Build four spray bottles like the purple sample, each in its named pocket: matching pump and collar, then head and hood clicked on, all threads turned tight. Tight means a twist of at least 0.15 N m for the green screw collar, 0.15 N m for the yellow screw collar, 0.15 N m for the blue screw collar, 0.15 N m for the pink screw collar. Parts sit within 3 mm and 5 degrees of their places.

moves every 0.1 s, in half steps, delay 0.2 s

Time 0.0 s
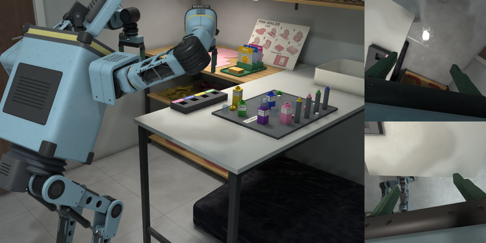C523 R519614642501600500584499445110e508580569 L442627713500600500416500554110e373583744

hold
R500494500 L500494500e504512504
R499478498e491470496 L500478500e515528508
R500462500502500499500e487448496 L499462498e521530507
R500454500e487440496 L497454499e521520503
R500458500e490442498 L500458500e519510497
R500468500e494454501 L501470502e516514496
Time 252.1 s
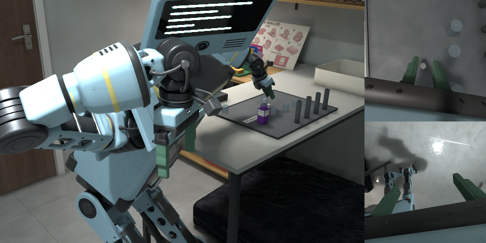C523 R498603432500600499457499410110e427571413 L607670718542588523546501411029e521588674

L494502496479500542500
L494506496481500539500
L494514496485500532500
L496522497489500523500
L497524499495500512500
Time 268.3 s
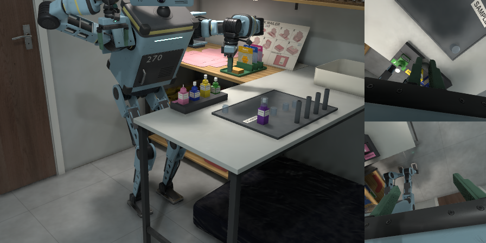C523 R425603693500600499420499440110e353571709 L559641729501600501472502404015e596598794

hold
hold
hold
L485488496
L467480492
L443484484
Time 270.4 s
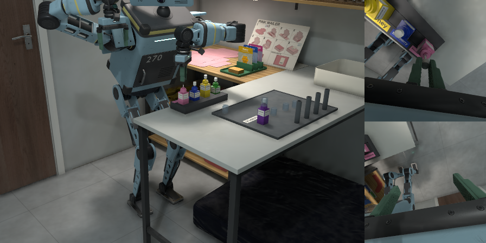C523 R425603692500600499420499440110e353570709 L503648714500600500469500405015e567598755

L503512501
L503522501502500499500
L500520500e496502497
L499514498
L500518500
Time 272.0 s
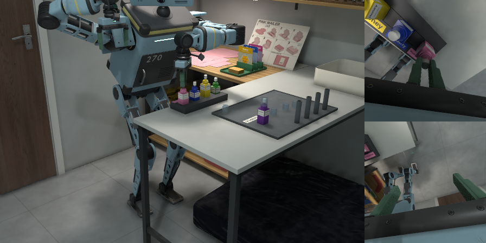C523 R425603693500600499420499440110e353571709 L503655714500600500469501405015e567601755

L500490500
L500494500
hold
hold
L500506500
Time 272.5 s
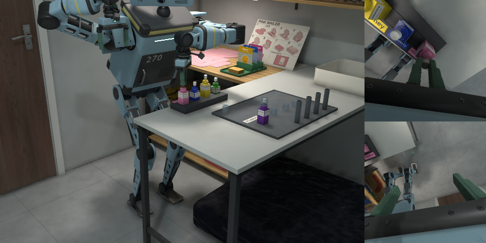C523 R425603693500600499420499440110e353571709 L503653714501600501469501405015e567600755

L500510500500500500514
hold
L500502500
hold
L500498500
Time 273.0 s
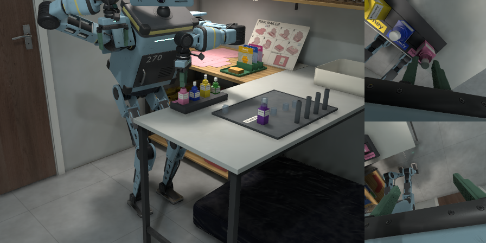C523 R425603693500600499420499440110e353571709 L503654714501600501469501405029e567601755

L500480500
L506462499500504500500
L536466491500520500500
L567482482500538500500
L589508477500550500500
L598532473500556500500
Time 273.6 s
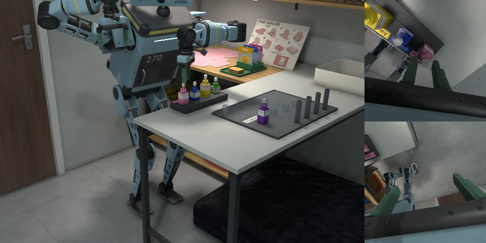C523 R424603693500600499420499440110e353571709 L508648713501600501460501409029e568598757

L598544473500556500500
L597546474500556500514
L595548475500556500500
L593548476498554501500
L585548477498548501500
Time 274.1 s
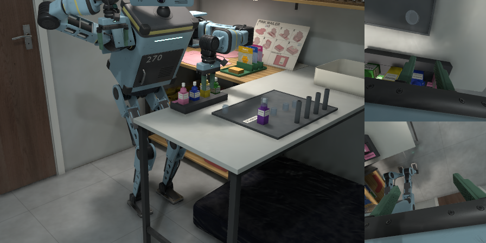C523 R425603693500600499420499440110e353571709 L534657706500600502420502441043e579604766

L572548482499540498500
L546542488499528498500
L521534494500514500500
L507520496500506500500
hold
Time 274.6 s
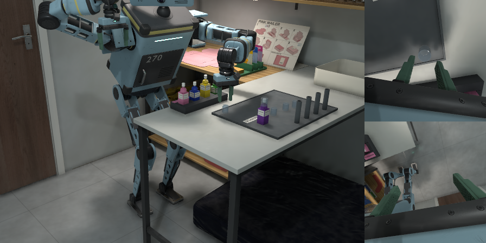C523 R425603692500600499420499440110e353571709 L552670702500600502404501473043e583611770

L500500500
hold
L500504500
L500520500
L498536501
L498538501
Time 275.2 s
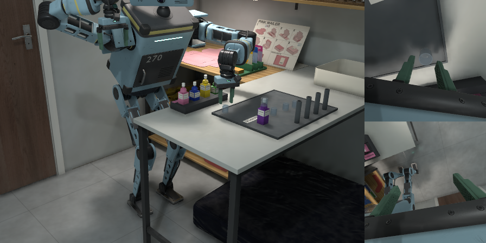C523 R425603693500600499420499440110e353571709 L553672701500600502403501474043e583612770

L499530498
L500522500
L500512500
hold
hold
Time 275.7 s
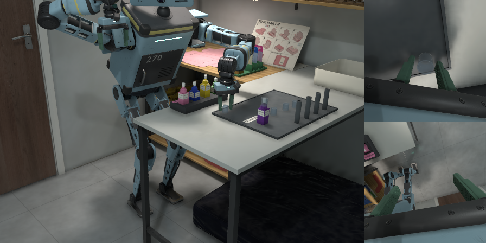C523 R425603692500600499420499440110e353571709 L552680701500600502403501474043e582617770

L500500500499500498478
hold
hold
hold
hold
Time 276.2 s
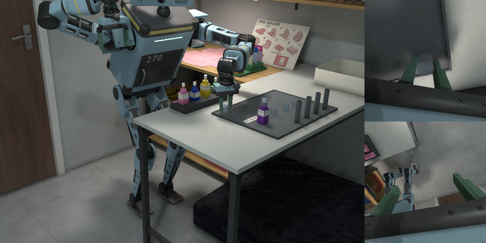C523 R425603693500600499420499440110e353571709 L552681701501600501403501474030e582617770

hold
L498478501
L496454506
L489430519e514456511
L481418534
L471414550501502502500
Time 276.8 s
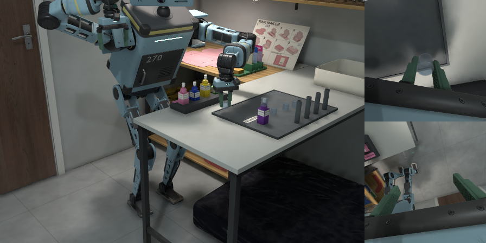C523 R425603692500600499420499440110e353571709 L552674702501600501403501474029e583614771

L463418564501504502500
L458424573
L455428576500502500500
L455434579
L452438582503504501500
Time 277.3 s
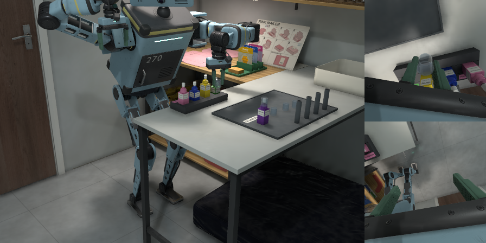C523 R425603693500600499420499440110e353571709 L543652718501600500403501476029e589602777

L455454579
L461472569
L473500545500502500500
L486522521e501504502
L495522507
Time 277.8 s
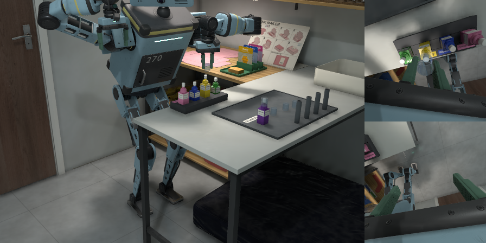C523 R425603693500600499420499440110e353571709 L531639738501600500402501478029e591595783

L498508501501500502500
L500500500
hold
L500502500502500499500
L500518500504500500500
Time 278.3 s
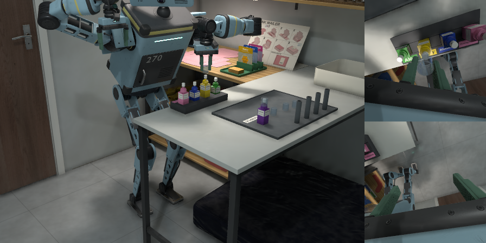C523 R425603693500600499420499440110e353571709 L530642740501600501402501479029e592596784

L500534500510500502500
L500540500512500501500
L501538497510504502500
L499526498506520504500
L500514500502540504500
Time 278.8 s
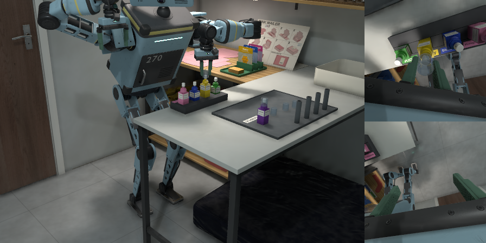C523 R425603692500600499420499440110e353571709 L530649740500600508402502479029e591599782

L501508502498572505500
L501504502497600508500e501510502
L501504502492612506500
L500504500487608505500
L500504500490568503500
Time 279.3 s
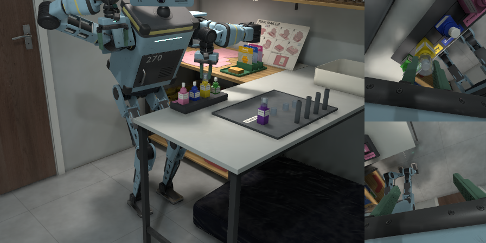C523 R425603693500600499420499440110e353571709 L530653740500600508409497541029e591604781

hold
hold
L500500500500500500500
hold
L500506500498500501500
L500512500496500500500
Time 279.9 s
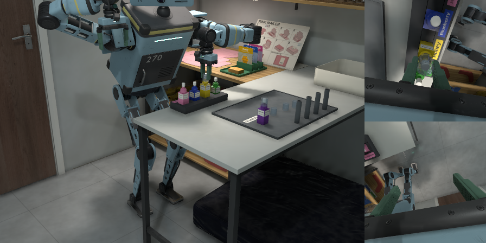C523 R425603692500600499420499440110e353571709 L530653740500600503433498574029e592606783

L501520502
L500528500e501508502
L500532500
L502534499
hold
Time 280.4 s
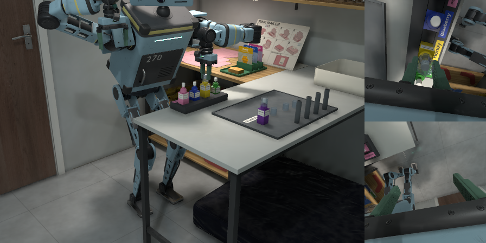C523 R424603693500600499420499440110e353570709 L530654740501600500433501574029e592606784

L502532499
L502518499503506501500
L500506500503516501500
L500502500500538500500
L500500500500554500500
L500494500500538500500
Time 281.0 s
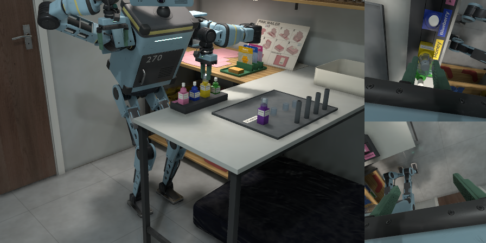C523 R425603692500600499420499440110e353571709 L530654739501600501440500580029e592605783

L500490500500516500500
L500488500
hold
hold
hold
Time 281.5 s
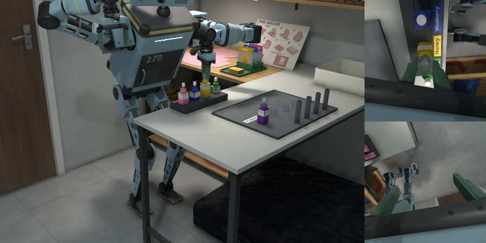C523 R425603692500600499420499440110e353571709 L530652740501600501459500591029e592605783

L500506500
L500510500500500500514
L500508500
hold
hold
L501496502
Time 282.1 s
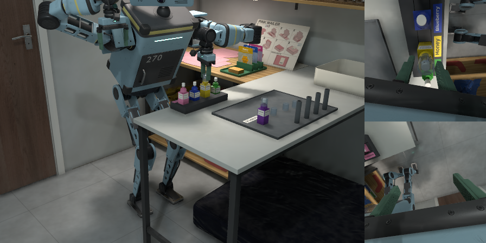C523 R425603693500600499420499440110e353571709 L530653739501600501459500591043e592606783

L501478502
L504458498500498500500
L523448484500490500500
L550452470500482500500
L577476457500474500500e513486527
L592504447500468500500e513500525
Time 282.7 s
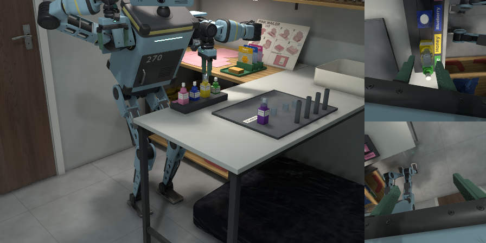C523 R425603693500600499420499440110e353571709 L533646738501600501456500590043e592602784

L598520442500464500500e508510516
L598526442500464500500e504512509
L600532441500464500500
L600532441499464498500
L598530442499464498500
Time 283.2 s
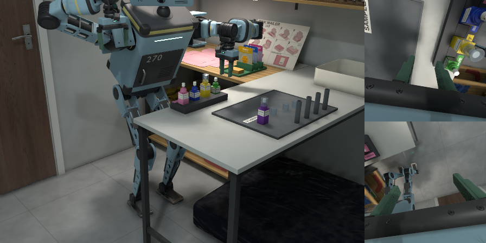C523 R425603693500600499420499440110e353570709 L557646724500600502431499573043e595602789

L596530443499464498500
L598530442499464498500
L596530441499466498500
L588532444499468498500
L582534450499470498500
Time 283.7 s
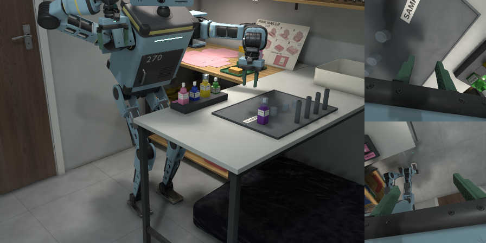C523 R425603693500600499420499440110e353570709 L584654709500600502411499545043e592605784

L569538459499474498500
L554542466499480498500
L544544471499484498500
L528542479499490498500
L512540489499496498500
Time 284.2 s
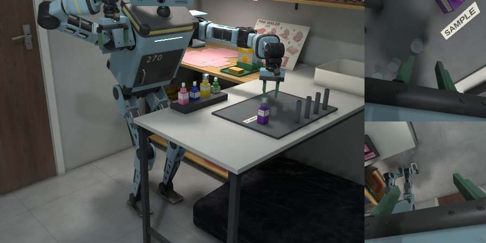C523 R425603693500600499420499440110e353570709 L604663697499600502402499521043e582608769

L504526496
L501510497499500498500
hold
hold
L499520498
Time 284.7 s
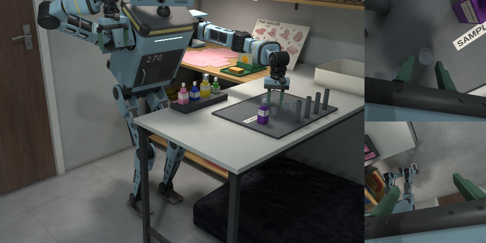C523 R425603693500600499420499440110e353570709 L609671694500600502401500516043e576612763

L499540498
L499544498
L500534500
L500522500
L500510500
